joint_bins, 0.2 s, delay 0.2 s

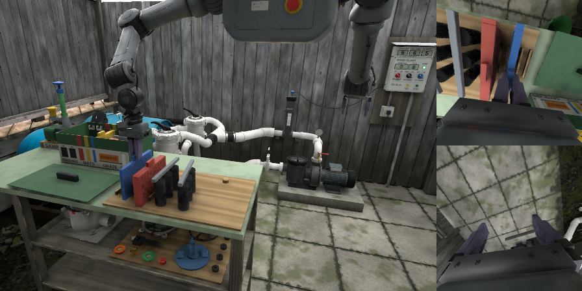R joints 27 2 3 72 -1 -99 -3, 582 -279 1080, 0 0 -100, 0 100 0, 94. L joints -28 74 -111 104 53 -22 82, -220 431 1001, 0 0 -100, -18 98 0, 11. Torso joints 708. Base. Camera -906 -222 1373, 85 40 -35, 43 -90 2

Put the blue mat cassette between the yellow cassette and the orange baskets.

128 128 128 128 128 128 128 255 117 146 122 149 145 138 115 20 128 128 128 128
